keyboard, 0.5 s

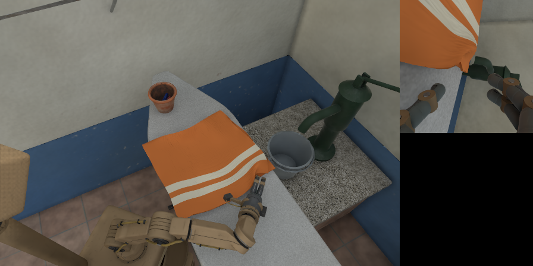R 171 857 387, 35 39 85, 15 -92 36, 45, tips 0 -30 122, 10 29 123, -10 29 123. Camera 1791, -2 82 58, 100 3 0

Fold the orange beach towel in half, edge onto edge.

> d2 f8 w27 q6
